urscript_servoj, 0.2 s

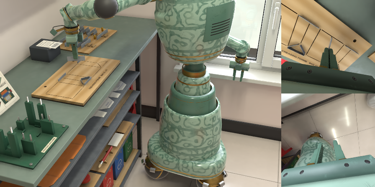R joints 34 -10 142 92 148 79 80, 3 -377 549, 1 1 -100, -87 -50 -1, 30. L joints 91 116 -103 116 110 -85 -101, 231 558 893, 0 -2 -100, 82 -58 1, 1. Torso joints 310. Base. Camera -1242 1246 1652, 69 -50 -52, -59 -80 -2
servoj([0.5902, -0.1680, 2.4761, 1.6051, 2.5813, 1.3847, 1.3914]) # right
rq_move(185) # right
servoj([1.5847, 2.0256, -1.7942, 2.0227, 1.9157, -1.4765, -1.7591]) # left
rq_move(253) # left
set_torso([0.310])
set_base([0.000, 0.000, 0.0000])

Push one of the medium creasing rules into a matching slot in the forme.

servoj([0.5915, -0.1689, 2.4757, 1.6081, 2.5805, 1.3866, 1.3910]) # right
servoj([1.6451, 2.1010, -1.8497, 1.9469, 1.9228, -1.4866, -2.0710]) # left
rq_move(255) # left
